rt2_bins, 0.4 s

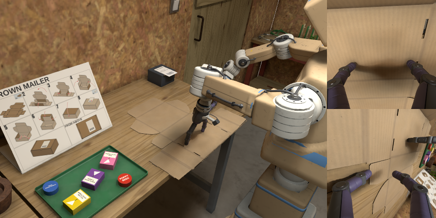R 488 -176 833, 3 71 -71, -5 71 70, 43, tips 0 -29 145, 0 31 147. L 411 40 817, 9 0 -100, -1 100 0, 109, tips 0 63 146, 0 -63 146. Base. Camera -100 960 1603, 51 -67 -54, -76 -64 8

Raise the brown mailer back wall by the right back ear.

0 128 135 129 128 128 128 157 128 127 129 128 128 128 128 128 128 128 128 128 39 128 128 128 128 128 128 128 128 128
